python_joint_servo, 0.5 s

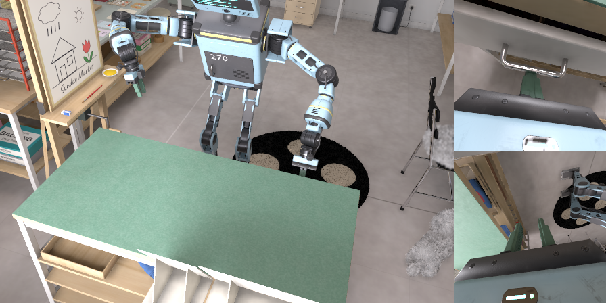R joints 139 67 -111 106 -71 76 -54, 480 -333 941, 1 27 -96, -100 3 0, 32. L joints 108 58 -120 70 85 -21 20, 620 499 707, 54 -2 -84, -4 -100 -1, 0. Torso joints 386. Base. Camera 2092 520 2019, -76 -19 -63, -27 96 4
right.servo_j([2.421, 1.177, -1.935, 1.846, -1.233, 1.335, -0.938])
right.gripper.move(0.032)
left.servo_j([1.892, 1.008, -2.087, 1.226, 1.478, -0.363, 0.354])
left.gripper.move(0.000)
torso.move(0.386)
base.move(0.000, 0.000, 0.000)

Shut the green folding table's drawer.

right.servo_j([2.420, 1.177, -1.935, 1.844, -1.232, 1.334, -0.941])
left.servo_j([1.875, 0.973, -2.053, 1.167, 1.557, -0.374, 0.276])
base.move(0.000, 0.000, 0.001)
